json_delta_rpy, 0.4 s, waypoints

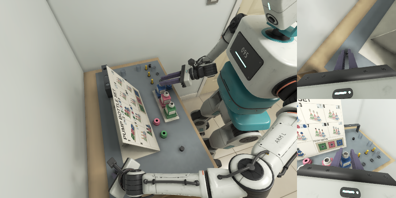R 447 -103 150, 84 -22 -50, -26 -97 0, 32. L 695 352 39, 43 -25 -87, -50 -86 0, 13. Base. Camera 541 467 754, -1 -59 -81, -100 3 -1

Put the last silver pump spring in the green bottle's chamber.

{"right": {"position": {"x": 13.2, "y": -32.3, "z": 20.8}, "rotation": {"roll": 1.5, "pitch": 4.7, "yaw": -2.5}}, "left": {"position": {"x": -37.5, "y": -1.8, "z": 46.5}, "grip": 0.07}, "base": {"forward": 0.0, "left": -0.1, "turn_left": 0.0}}
